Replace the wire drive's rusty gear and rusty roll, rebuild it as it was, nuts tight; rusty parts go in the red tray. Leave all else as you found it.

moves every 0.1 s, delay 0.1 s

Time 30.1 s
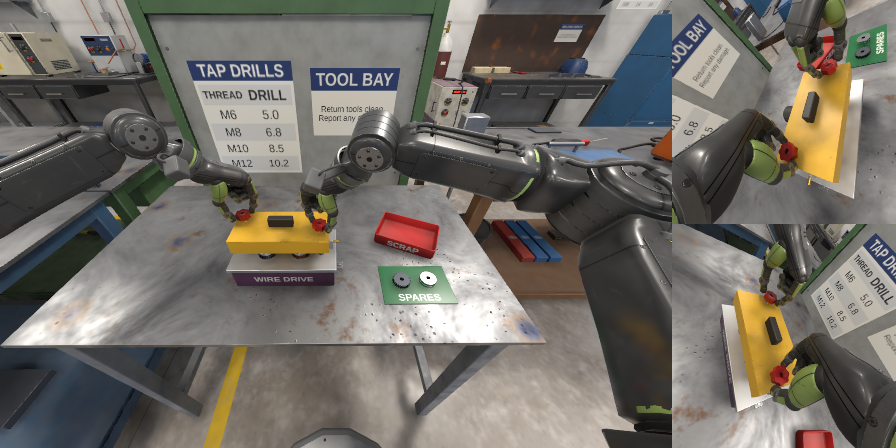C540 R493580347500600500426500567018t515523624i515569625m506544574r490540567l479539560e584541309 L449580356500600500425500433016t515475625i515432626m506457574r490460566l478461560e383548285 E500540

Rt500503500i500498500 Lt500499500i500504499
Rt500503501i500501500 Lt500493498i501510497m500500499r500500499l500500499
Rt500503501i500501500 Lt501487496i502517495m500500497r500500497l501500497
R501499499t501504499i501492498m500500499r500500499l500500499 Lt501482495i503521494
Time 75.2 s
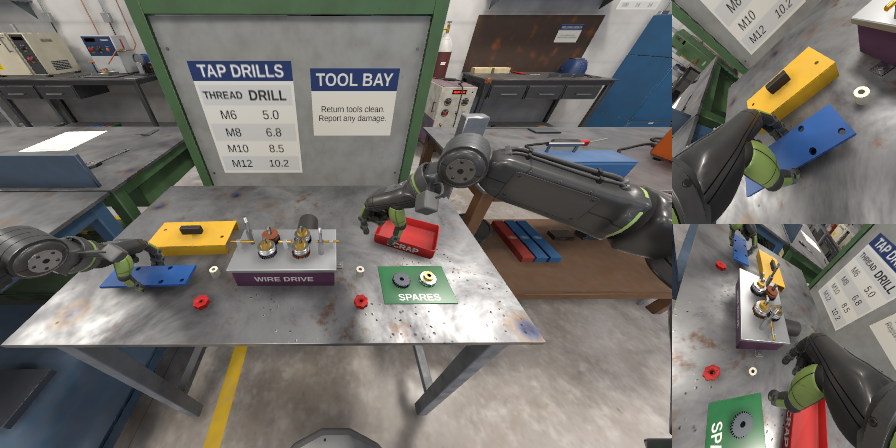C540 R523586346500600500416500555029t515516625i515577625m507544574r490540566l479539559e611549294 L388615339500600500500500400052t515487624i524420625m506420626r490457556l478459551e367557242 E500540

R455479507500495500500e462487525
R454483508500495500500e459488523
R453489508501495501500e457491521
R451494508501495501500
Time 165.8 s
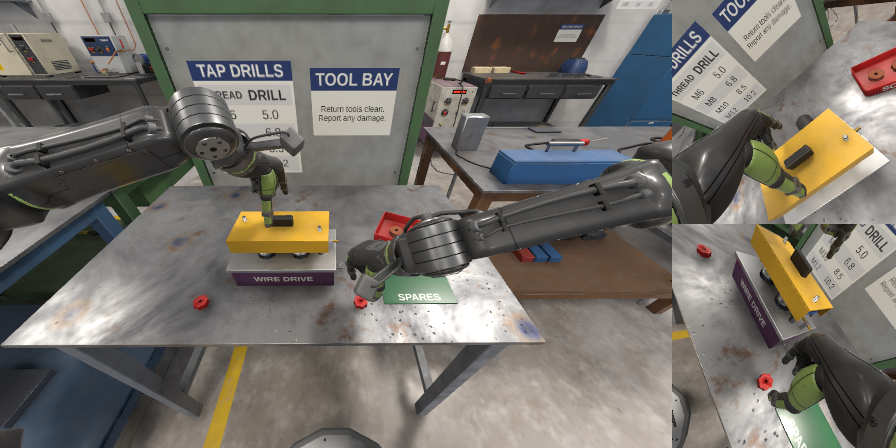C540 R516603324500600500443500582030t515516624i515578625m506543574r490540566l479539560e598520293 L470572353503600502487502401068t515510624i516396624m506457581r490460575l479463571e396539297 E500540

Ll500498495
L499499498t500498501i500503501r500499495l500499497
L493499494500502500500r500500498l500500498
R501500499 L485500489500505501500t500491501i500504501r500499497l500500499
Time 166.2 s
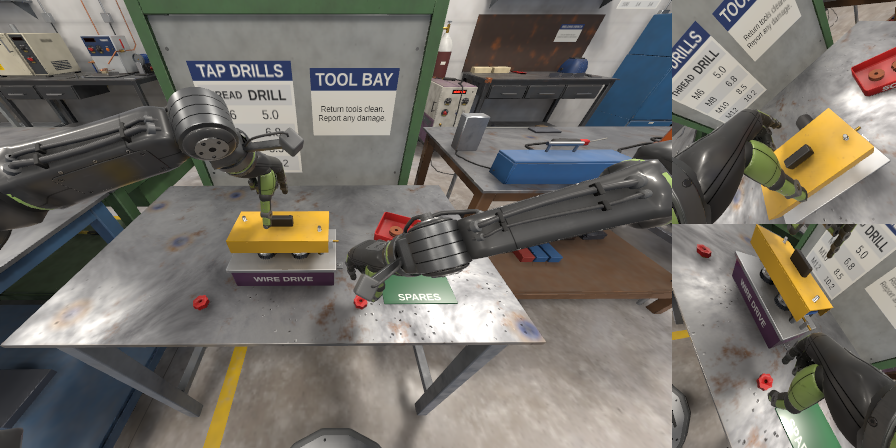C540 R516603324500600500443500582030t515516624i515578625m506543574r490540566l479539560e598520293 L470572352503600502486502401070t515511623i515396624m506457575r490460568l479461560e396539296 E500540

R500501499 L474501482500508501500t500496501i500507501
R500502499 L465501476500511501500t500490500i500512500e466508465
L459501472500512501500t500498501i500503501m500500499r500500499
R500502499 L458502471500513501500t500491501i500506501m500500498r500500498l500500498
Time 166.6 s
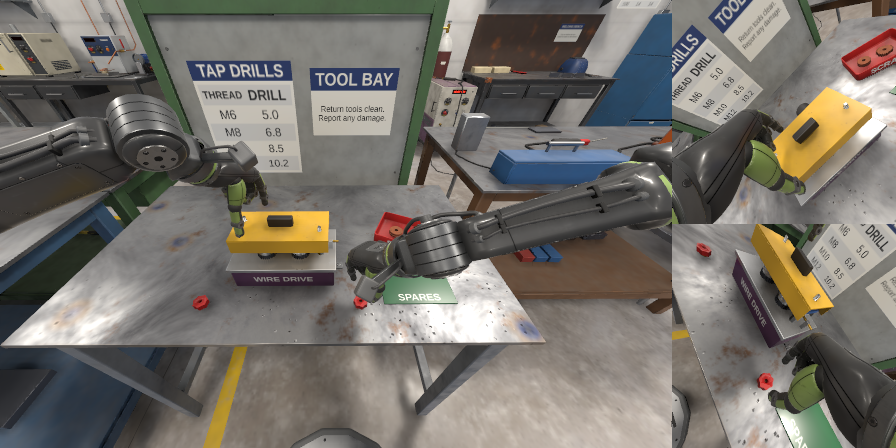C540 R516604324500600500443500582030t515516624i515578625m506543574r490540566l479539560e598521293 L457573344502600501473502404056t515502625i515407626m506457575r490460567l479461560e385542286 E500540

R500503499 L458505472499513501500t500493500i500509500m501500500r500500499l501500500
R501503499 L460509473499512501500t500492499i500508499
R501502499 L466521477500511501500t500494499i500506499m500500501r500500501l500500501
R501502499 L473532481500509501500t500492499i500508499
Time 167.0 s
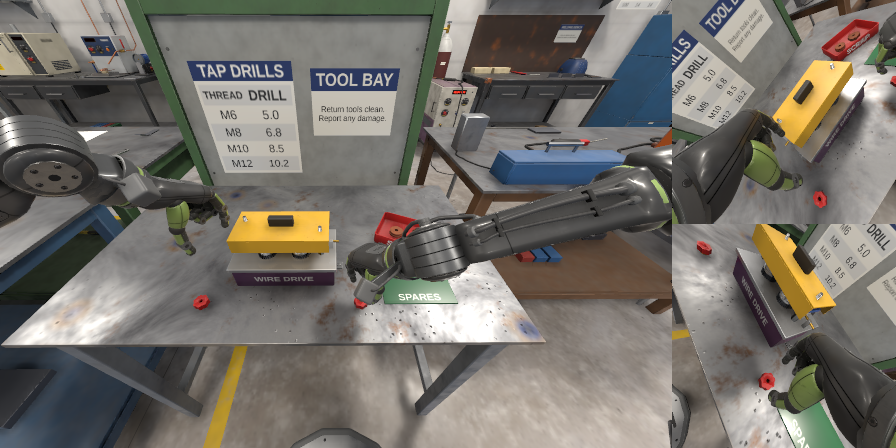C540 R516605324500600500443500582030t515516624i515578625m506543574r490540566l479539560e598522294 L439577332501600501456501410044t515494625i515414626m507457574r490460566l479461560e373549266 E500540

R501502499 L478541485499507501500t500491500i500505500
R501502500 L483544488500506501500t500496500i500505500
L486543490500505501500t500497500
R501501499 L487540491500504501500t501500500i500503500
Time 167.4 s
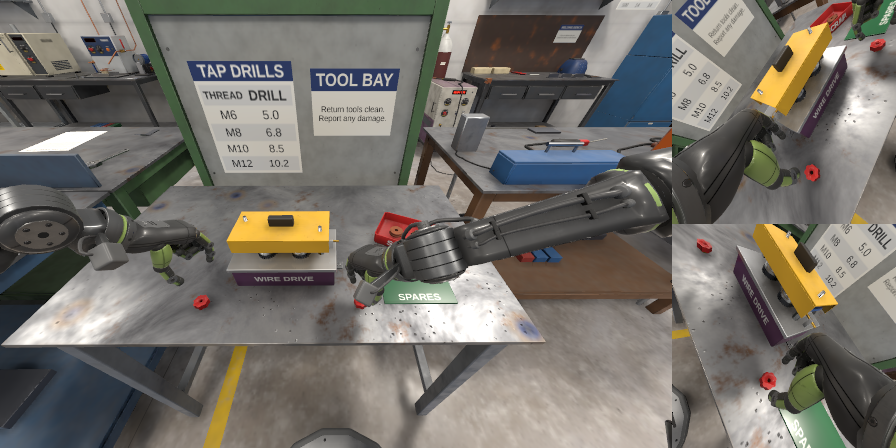C540 R516606324500600500443500582030t515516624i515578625m506543574r490540566l479539560e598523295 L429595326500600501446501416033t515486625i515421625m506457574r490460566l478461560e368555250 E500540

L490530493500503500500t501492499i501509499m500500498r500500498l501500498
R501500499 L494519495500502500500t500497500i500504500m500500499r500500499l501500500
L498508497t499500500i500498500m500500501r500500501
L500501499m500500501r500500501l500500501
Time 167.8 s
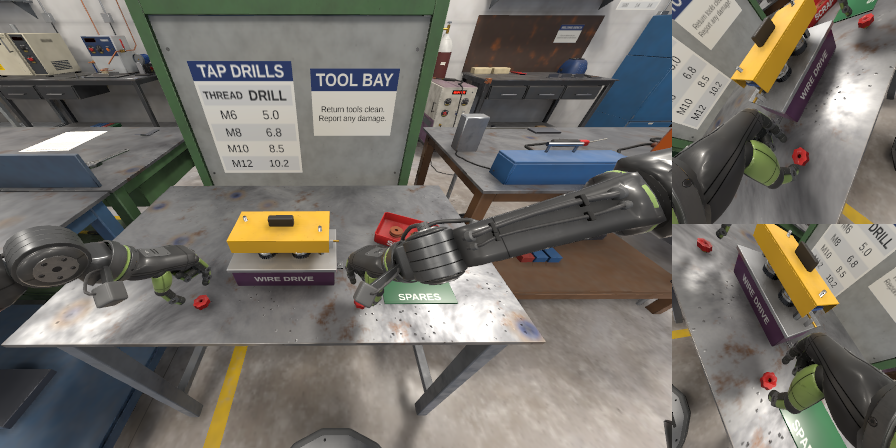C540 R516607324500600500443500582030t515516624i515578625m506543574r490540566l479539560e598523295 L425607324500600500443500418025t515482624i516427625m506457573r490460565l479461559e367557243 E500540

Lt500502500
hold
R501500499 L501500499
R502505499 L502504498
R502511498 L502510498
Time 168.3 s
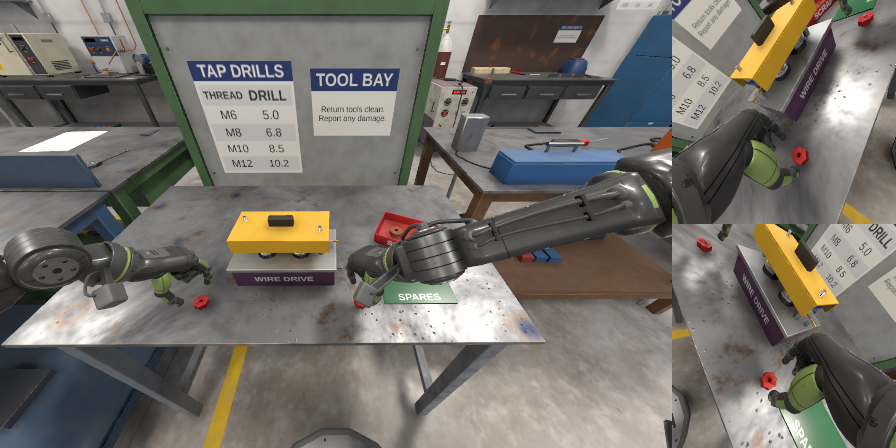C540 R516607324500600500443500582030t515516624i515578625m506543574r490540566l479539560e598523295 L425608324500600500443500418030t515484624i515423625m506457574r490460566l479461560e367557243 E500540

R502516499e500513507 L502515499
R501518500501499501500t500505500i500495500e499513507 L502517499t500494500i500504500
R501516500 L501515499
R501512499500500500500t500505500i500495500 L501511499i500504500
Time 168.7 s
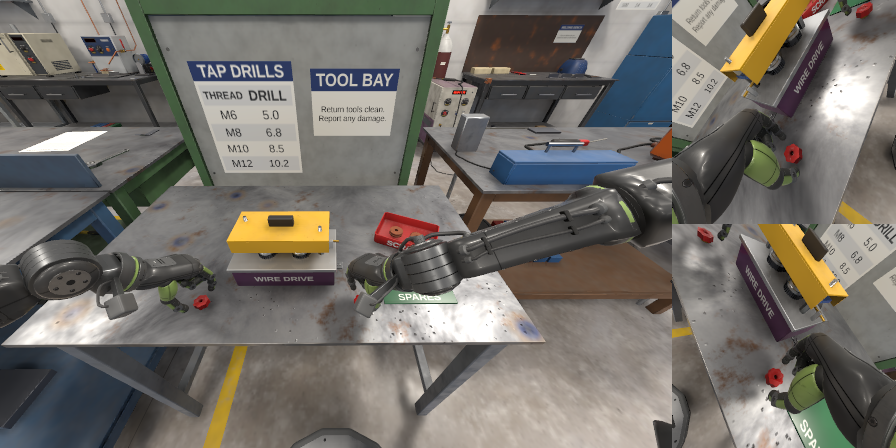C540 R516614324500600500443500582029t515516624i515577625m506543574r490540566l479539560e598528298 L426614323500600500443500418029t515483624i515423625m506457574r490460566l479461560e367557243 E500540

R501506499t500504500i500495500 L501505499t500496500i500504500
Rt500504500i500495500 Lt500496500i500504500
Rt500504500i500495500 Li500504500
Rt500504500i500495500 Lt500496500i500504500
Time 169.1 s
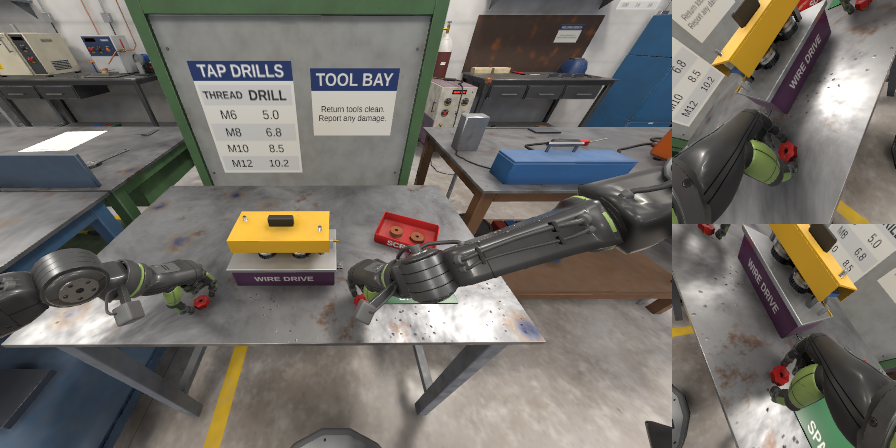C540 R516617324500600500443500582019t515522624i515570625m506543574r490540566l479539560e598531299 L426617323500600500443500418020t515477624i516428625m506457574r490460566l479461560e367557244 E500540

Rt500504500i500495500 Lt500496500i499504500
Rt500504500i500498500 Lt500496500i499504500
Rt500504499i500496499 Lt500498499i500502499
Rt500510497i501490497m500500497r500501498l500500498 Lt500492498i501509498m500500498r500500498l500500498
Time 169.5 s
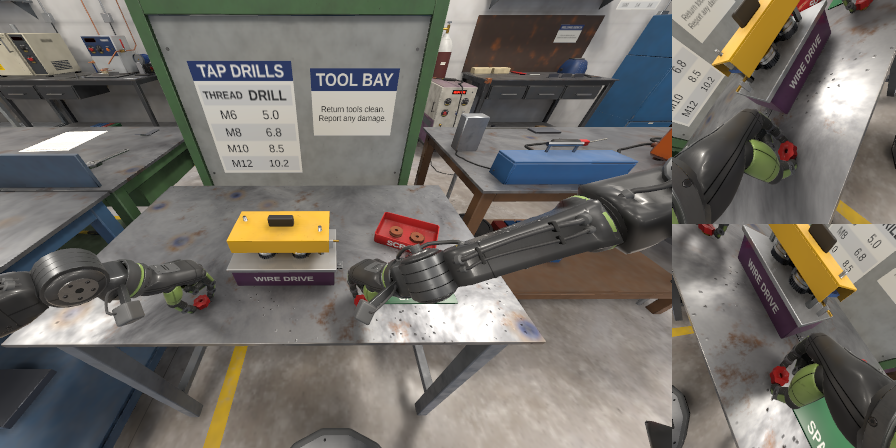C540 R516617324500600500443500582015t515525625i515567626m506543574r490540566l479539560e598531299 L426617323500600500443500418015t515474625i515431626m506457574r490460566l479461560e367557244 E500540

Rt501516496i502483495r500500497 Lt501486496i502515496m500500497r500500497
Rt501516496m500500497l500500497 Lt501484495i502516495m500500497l501500497
Rt502517496i503483495m500500497r500500497 Lt501483495i502516495m500500497r500500497l501499497
Rm500500497r500500497l501500497 Lm500500497r500500497
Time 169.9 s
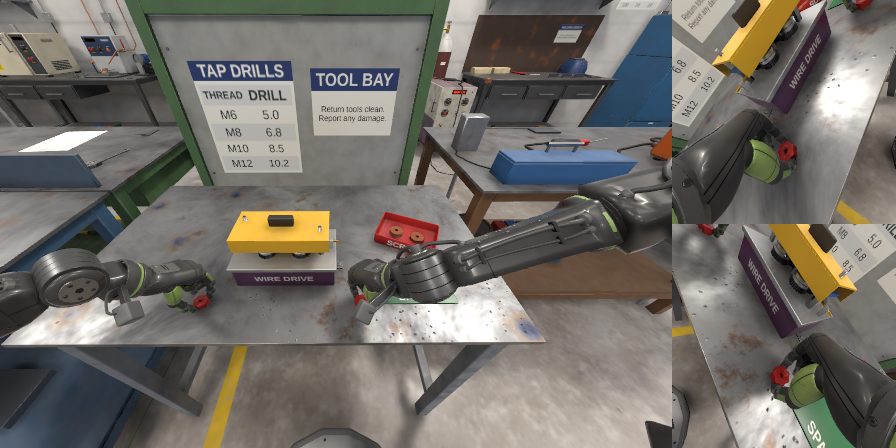C540 R516617324500600500443500582013t515526624i515566625m506543571r490540563l479539557e598531299 L426617323500600500443500418013t515473624i515433625m506457572r490460564l479461558e367557244 E500540

Rm500500497r500500497 Lm500500497r500500497l500500498
Rm500500497r500500497l501501498 L502498500m500500497r500500497l500500498
Rm500500497r500500497l500500498
Lm500500497r500499497l500499498
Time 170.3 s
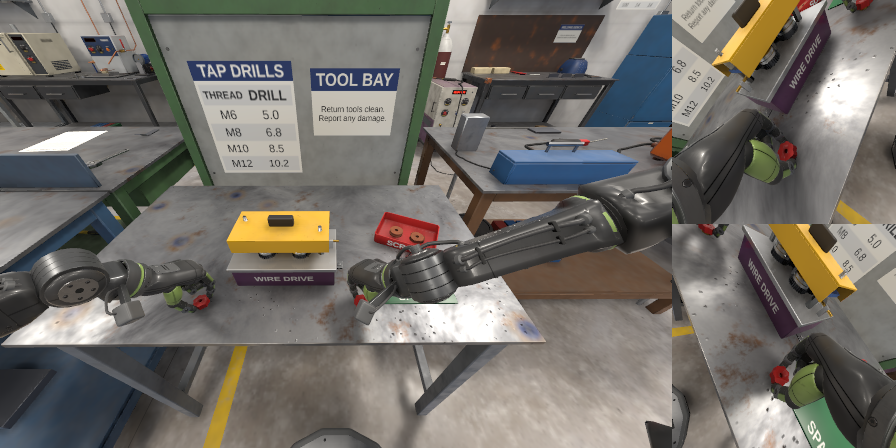C540 R516617324500600500443500582013t515527624i516566625m507544568r491540560l479539554e598531299 L426617323500600500443500418013t515473624i515433625m506457568r490460560l479460555e367557244 E500540

Rm500500497r499501498l500500498
Lm500500497l500499498
R501497499 L501497499m500499498r499499498
R501494499t502517495m500501499r500501499l500501499 L501494499
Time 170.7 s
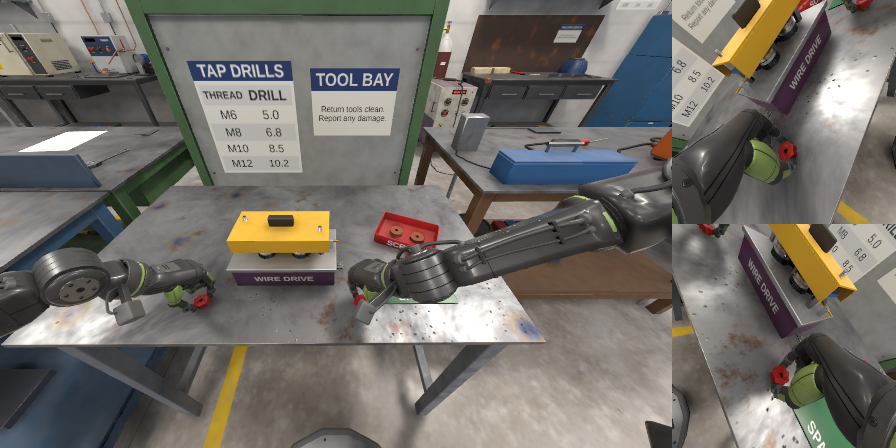C540 R516617324500600500443500582013t515527624i516566625m507544564r490541557l479540552e598531299 L426617323500600500443500418013t515473624i515433625m506457565r491459558l479459552e367557244 E500540

R501490499 L501490499
R501487499 L501486499m500499499r500498499l500499499
R500480500r500502499l500501499 L502479500
R498472502500499500500 L504470503
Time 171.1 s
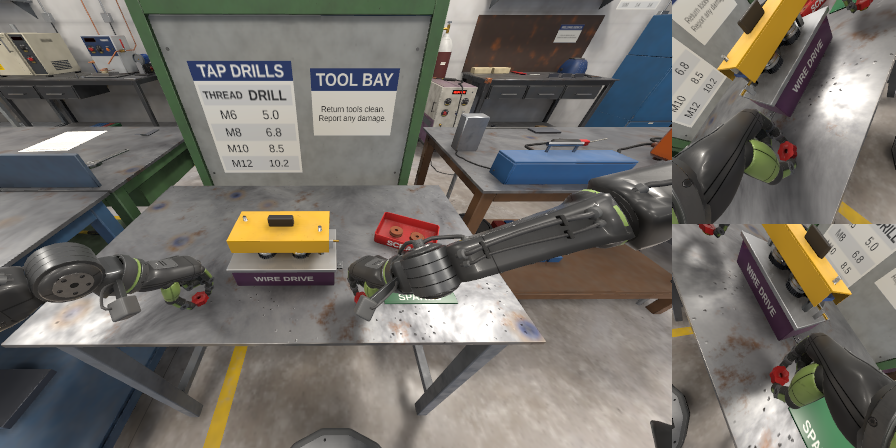C540 R516613324500600500443500582013t515527624i516566625m507545563r490541557l478541551e598528298 L426614323500600500443500418013t515473624i515433625m506455563r490458556l478459551e367557243 E500540

R496464505500496500500e497470485 L507462508
R492457508500494500500e494467483 L510456512
R490454510500494500500e493470484 L513453515
R489454511500493500500e494477486 L513453516500501500500
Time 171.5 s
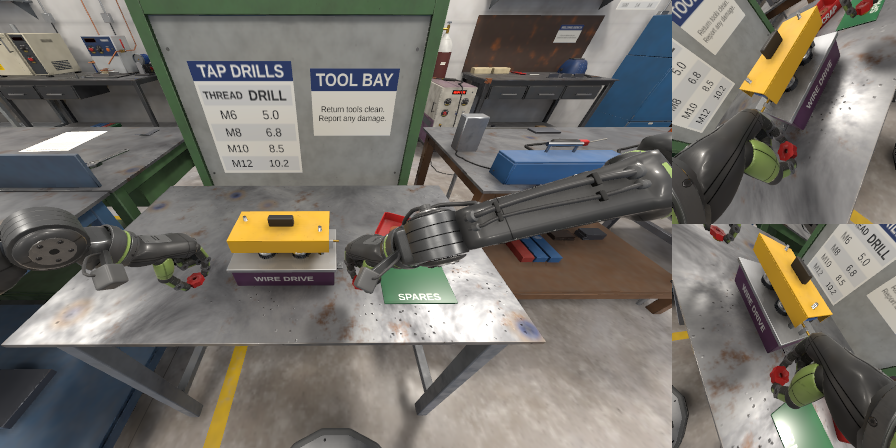C540 R514598326500600501439500579013t515527624i516566625m507545563r490543556l478542550e597516292 L428598327500600500443500418014t515473624i515433625m506455563r490457556l478458551e368556248 E500540

R488455513500492500500e496489493 L515455518e508486532
R486457515500491500500e495496500 L517458522
R482466520500488500500e489502510 L521466529500500500500
R476479525500485500500e483511521 L525481535
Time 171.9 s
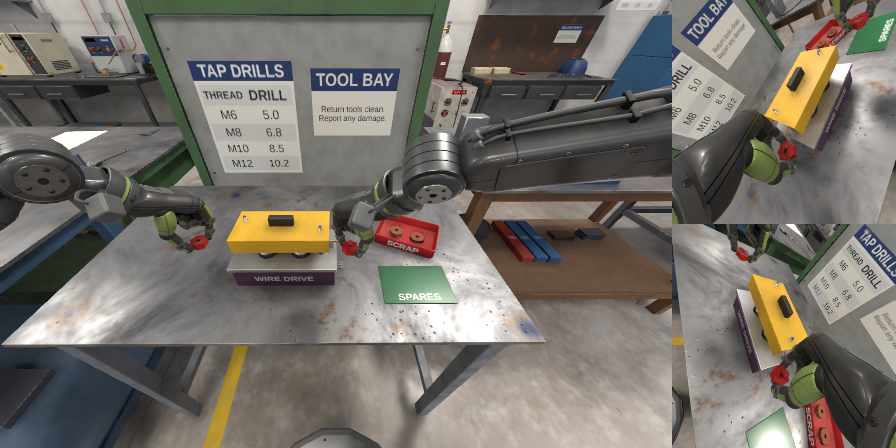C540 R508579333500600501430500571013t515527624i516566625m507545563r490543556l478542550e595510288 L434579336500600500442500419014t515473624i515433625m506455563r490457556l478458551e371550263 E500540

R473490528500484500500e479519527 L527492538500501500500t500483496
R475497527500485500500e478521526 L526497537
R481503520500488501500e481519521 L521502529
R489507511501492501500 L514507516
